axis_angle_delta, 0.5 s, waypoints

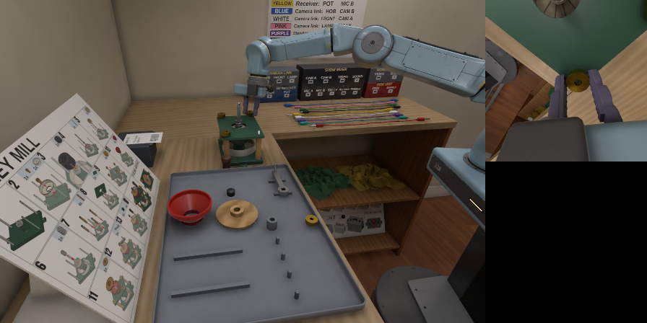R 752 -198 118, 9 21 -97, 93 -38 0, 27. Camera 710 713 451, 8 -86 -50, -100 -9 0

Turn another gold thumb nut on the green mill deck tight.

position: 0.3 0.4 0.0; rotation: 0.00 -0.01 -1.00 20.7; gripper: 2.3
